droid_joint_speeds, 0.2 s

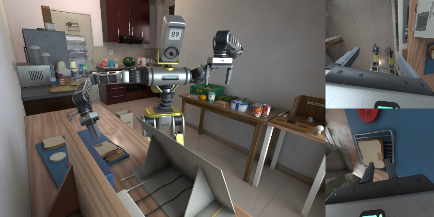R joints 102 106 -113 106 -75 60 40, 344 -462 81, 35 32 -88, -64 -61 -47, 32. L joints 137 32 -111 88 -52 97 -129, 426 151 368, 0 0 -100, 0 -100 0, 110. Torso joints 436. Base. Camera 1183 -336 517, -91 25 -33, 25 97 3

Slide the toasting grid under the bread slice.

[0.00, -0.02, 0.03, 0.01, -0.03, 0.05, 0.05, 0.71, 0.00, 0.00, 0.00, 0.00, 0.00, 0.00, 0.00, 0.00, 0.000, 0.000, 0.000, 0.00]
